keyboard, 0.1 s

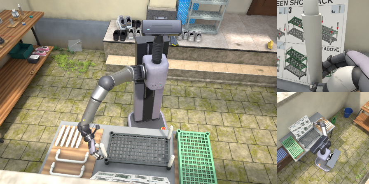R -183 1065 471, 77 62 -14, -19 0 -98, 17, tips 13 25 105, 19 55 105, 6 54 106, -8 35 48. Base. Camera 1196, 1 74 67, 100 -2 0

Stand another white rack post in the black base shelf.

> f10 w1 j1 x15
